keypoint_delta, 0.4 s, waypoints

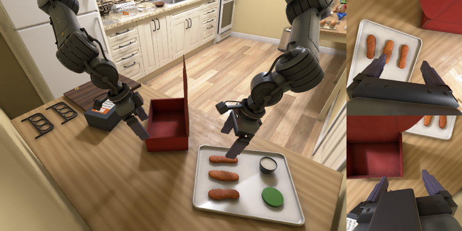R -123 428 464, 37 93 -2, 15 -9 -98, 94. L 151 466 412, -31 95 3, 6 -1 100, 94. Base. Camera 1430, -4 64 77, 100 6 0

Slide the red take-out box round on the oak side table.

R512504502511493508479512504 L500500500 B500500500
